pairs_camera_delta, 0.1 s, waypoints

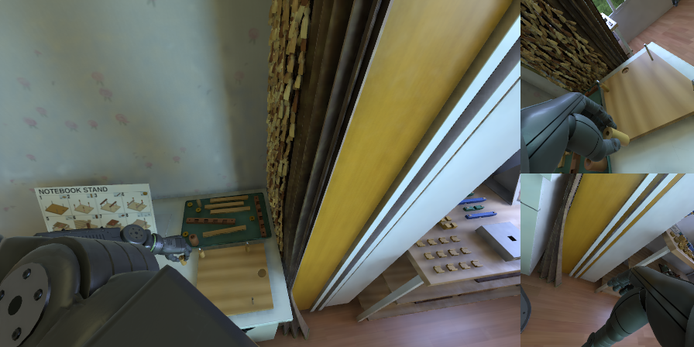R 312 679 540, -3 77 63, 31 -60 74, 81, tips 13 -10 103, 18 89 104, 3 90 105, -11 90 102, -24 88 86. L -272 293 714, -1 71 71, -93 26 -27, 10, tips 13 -27 104, 19 -49 105, 5 -49 105, -8 -35 47, -18 -35 43. Base. Head 35 45. Camera 1598, 0 -71 -70

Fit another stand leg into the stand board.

R: position x=+0 y=+0 z=+0 rotation rx=+0.0 ry=+0.0 rz=+0.0 | L: position x=+26 y=+39 z=-37 rotation rx=+0.0 ry=+8.8 rz=+8.0 grip=-10 thumb thumb_x=+2 thumb_y=-14 thumb_z=-5 index index_x=-1 index_y=+9 index_z=-3 middle middle_x=+0 middle_y=+6 middle_z=-3 ring ring_x=+0 ring_y=+1 ring_z=+0 little little_x=+1 little_y=+1 little_z=+1 | base forward=+0 left=+0 turn_left=+0.0 | head pan=-0.1 tilt=+0.0
